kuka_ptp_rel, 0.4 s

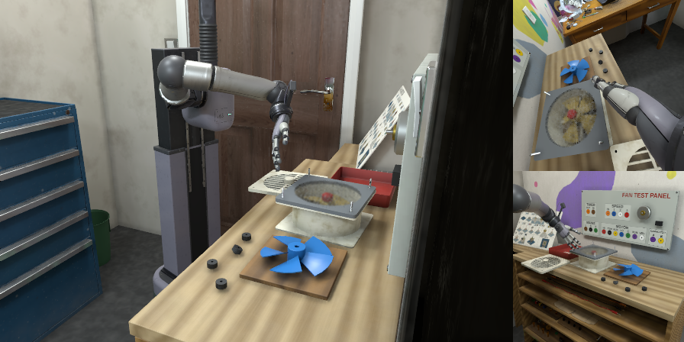R joints 117 40 63 106 63 84 20, 590 -150 171, 85 14 -52, -16 -85 -50, 28, tips 58 74 73, 27 111 91, 5 119 96, -18 112 92. Torso joints 696. Base. Camera 1207 -969 463, -65 69 -33, 73 69 0

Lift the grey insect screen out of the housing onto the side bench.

PTP_REL {A1 -3.93, A2 1.62, A3 5.20, A4 -12.10, A5 11.80, A6 -3.59, A7 8.17}
GRIP(28.5)
